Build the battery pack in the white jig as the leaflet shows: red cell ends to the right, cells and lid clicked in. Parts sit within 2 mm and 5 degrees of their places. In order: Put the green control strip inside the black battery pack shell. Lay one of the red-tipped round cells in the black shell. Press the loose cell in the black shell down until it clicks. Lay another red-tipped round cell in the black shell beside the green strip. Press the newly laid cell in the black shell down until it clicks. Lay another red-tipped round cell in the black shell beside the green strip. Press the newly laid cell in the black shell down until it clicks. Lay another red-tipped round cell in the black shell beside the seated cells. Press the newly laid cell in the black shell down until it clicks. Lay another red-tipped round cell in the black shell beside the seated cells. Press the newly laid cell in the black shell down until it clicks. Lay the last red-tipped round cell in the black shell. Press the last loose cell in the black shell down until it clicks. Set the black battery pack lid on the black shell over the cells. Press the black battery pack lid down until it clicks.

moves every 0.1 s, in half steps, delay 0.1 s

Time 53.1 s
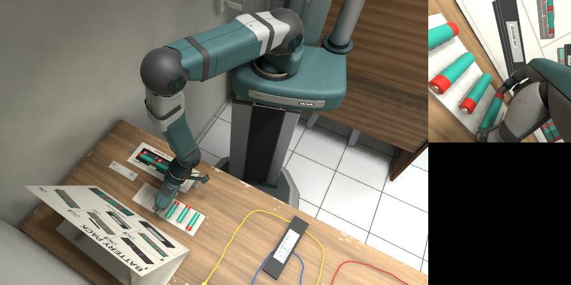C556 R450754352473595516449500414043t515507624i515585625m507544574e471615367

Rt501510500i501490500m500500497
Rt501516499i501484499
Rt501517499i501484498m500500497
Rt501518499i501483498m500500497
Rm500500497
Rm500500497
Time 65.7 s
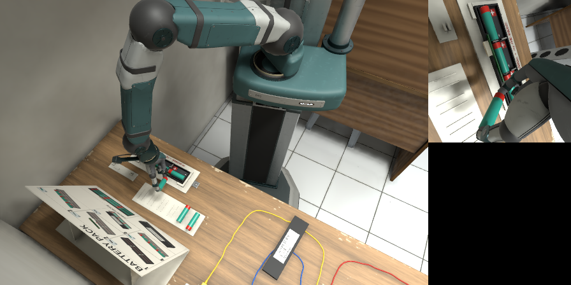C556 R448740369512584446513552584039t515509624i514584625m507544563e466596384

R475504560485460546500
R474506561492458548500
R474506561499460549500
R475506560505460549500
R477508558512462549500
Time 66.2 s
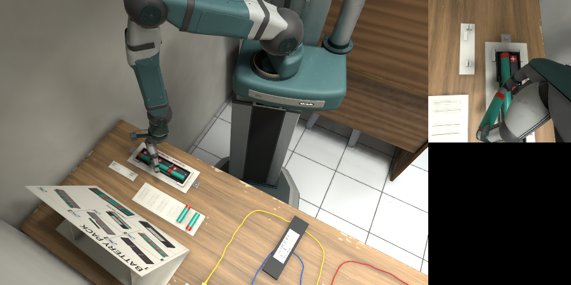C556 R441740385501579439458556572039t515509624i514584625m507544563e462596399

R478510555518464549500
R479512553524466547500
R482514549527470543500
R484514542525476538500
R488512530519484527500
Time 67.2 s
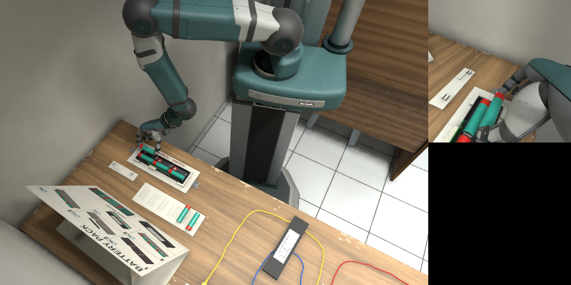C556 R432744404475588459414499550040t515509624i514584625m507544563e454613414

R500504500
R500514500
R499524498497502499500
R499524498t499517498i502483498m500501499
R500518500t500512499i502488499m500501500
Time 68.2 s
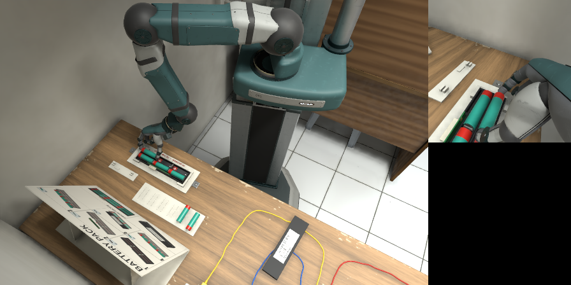C556 R432750404475587458414500551043t515507624i514586625m507544564e453620414

Rt500496500m500499507
Rt500498500m500500508
Rm500501506
R500496500
R500482500499502496500
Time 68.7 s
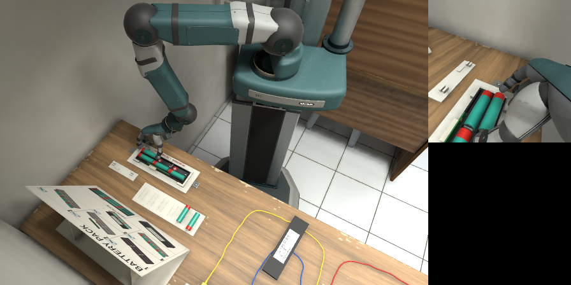C556 R432751404475587458414500551051t515502624i514592625m507543572e453620414

R503470497497504491500
R522468485494502485500i501500500m500500501
R540476475494500485500
R548490469496496489500
R545506473497496492500
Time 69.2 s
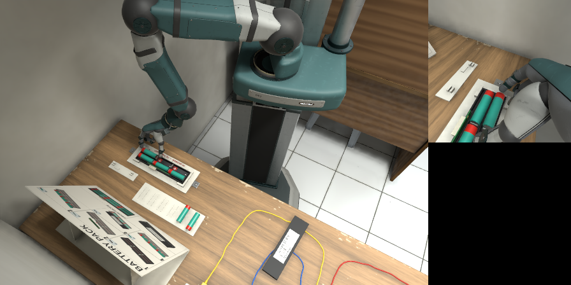C556 R437744402483588455415510552051t515502624i515591625m507544574e455610411

R528516483498498494500
R510520492
R501518497
R499520498
R499520496i499500500
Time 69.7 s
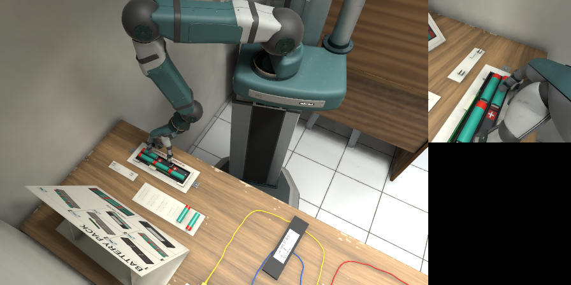C556 R443747398486588454415514551051t515502624i516591625m507544574e455613408

R500520496
Ri497501500
hold
Ri496504500
hold
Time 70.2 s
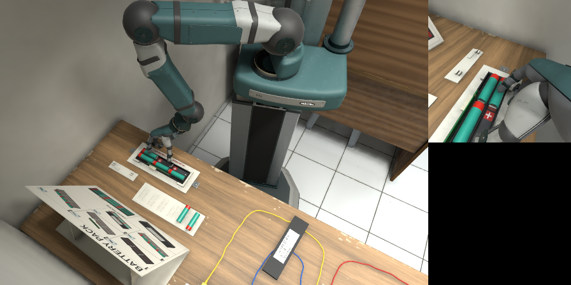C556 R443748399484588454414511551049t515502624i518588626m507544574e454615409

R502514489i495506499
R501508487
R503498484497502491500i494506498
R506482476489508483500i494506498
R510466469483518472500i496504499
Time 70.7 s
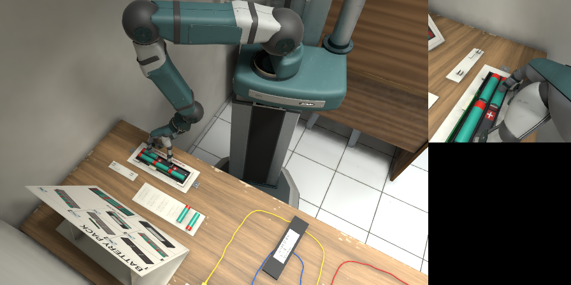C556 R443747398486588454415513551051t515502624i515592625m507544574e454614408

R516464458480528463500i501499500
R521474447479536455500i503497501
R523484440482540451500
R523490440488542451500i502498501
R525494440495544451500
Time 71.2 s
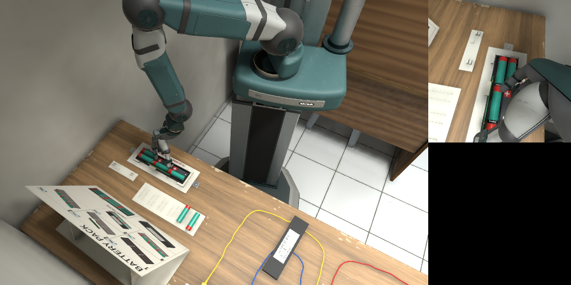C556 R448740386500580441442549565051t515502624i514592625m507544574e461597399

R526496437503544452500
R528498432510544453500
R527498430519544454500
R527500430527544458500
R527504430534542464500
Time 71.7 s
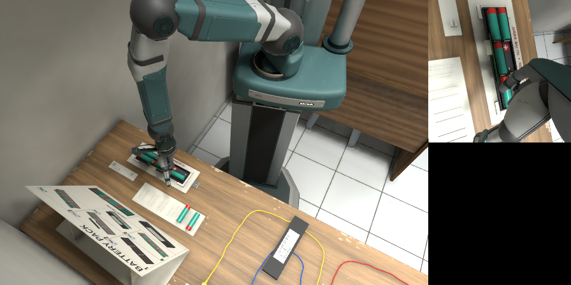C556 R456739369510581443498558582051t515502624i515591626m507544574e469593383

R527506430540540470500
R527508430546538474500
R526512433551534481500
R523518440549528488500
R514522458536520493500
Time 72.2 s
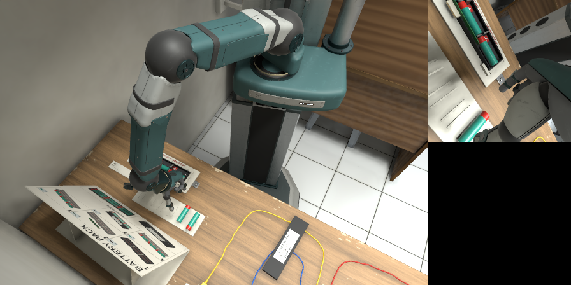C556 R465741352515595473541518589051t515502624i515591626m507544574e476605363

R508522476523510498500
R503514490508504499500
hold
hold
R498500501500500500500
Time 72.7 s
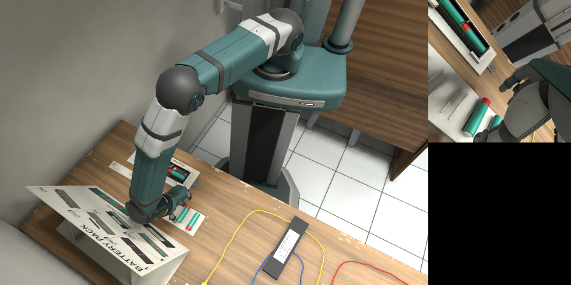C556 R467745346516598490550500586051t515502624i515591626m507544574e479617356

hold
hold
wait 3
R499500498
hold
hold
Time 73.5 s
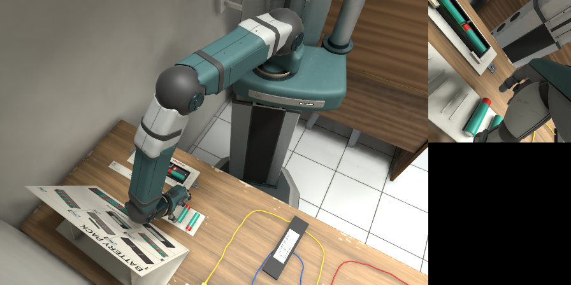C556 R467745345516598490550500586051t515502624i515591626m507544574e479617356

R500502500
R500514500
R499528498
R499534498501502502500
R499530498t500506500i500495500
R500522500t500503500i500499500
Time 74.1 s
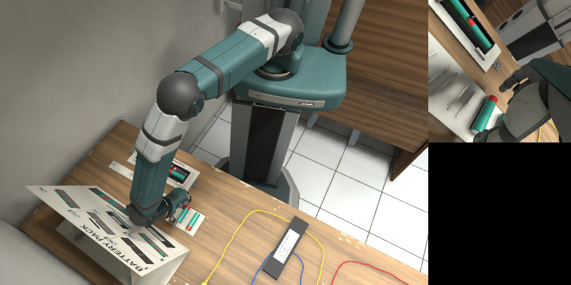C556 R467750345516598491551500586051t515502624i515591626m507544574e479622356

R500512500t500508500i500493500m500500499
R500506500t500505500i500496500m499500500
Ri500496500
hold
Rt501508500i501492500m500500498
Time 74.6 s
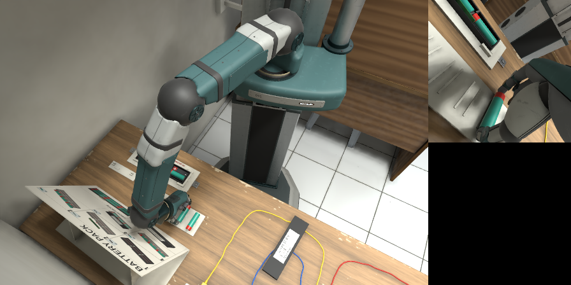C556 R467753345515598491551500586042t515508624i515586626m506544574e479625356

Rt501514499i501486499m501500497
Rt501516499i501484499
Rt501517499i501483499m500500497
Rm500500497
R500498500m500500497
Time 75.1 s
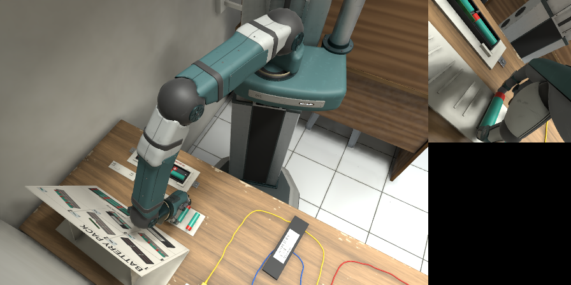C556 R467753345515598491551500586039t515510624i515584626m506544570e479625356

R500494500m500500497
R499484503497498499500
R497464514488494502500t501517498m500500497
R493448528476490505500
R487450545461480510500m500500497
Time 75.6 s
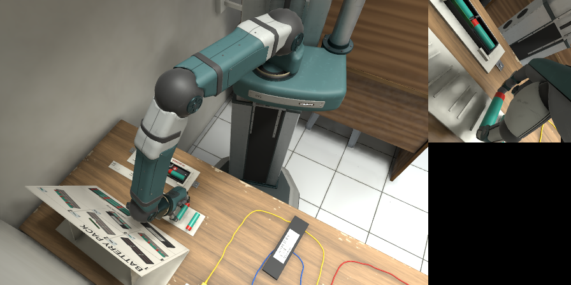C556 R466748347515598485548507587039t515510624i515584626m506544566e478619357

R483462558452472515500
R481476563451466523500
R481486563455464529500i501483498m500501499
R482494560460462536500
R483498558467462542500
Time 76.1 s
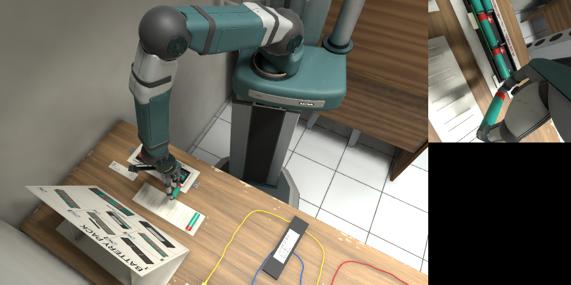C556 R460740361507585448517550585039t515510624i515584625m506544563e473595373

R483500558474460546500
R483502558482460549500
R481506558489462551500
R478506557497464555500
R480508556504464556500
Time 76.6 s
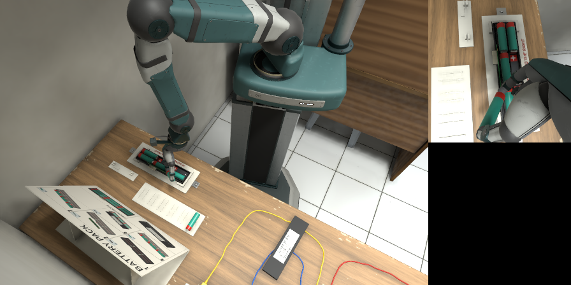C556 R455740376494575434461560570040t515510624i515584625m506545563e465596387

R482510556512466555500
R484512555518468555500
R485512551523472556500
R487514545524476553500
R489516538526482546500
